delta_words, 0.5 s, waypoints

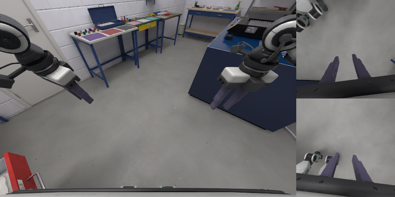R 299 324 251, 0 100 0, 100 0 0, 45. L -272 316 286, 9 98 19, -91 0 42, 45. Base. Head 0 48. Camera 1327, 0 74 67, 100 0 0

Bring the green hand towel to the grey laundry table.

R right 0 tipaway 0 L right 0 tipaway 0 B621519681
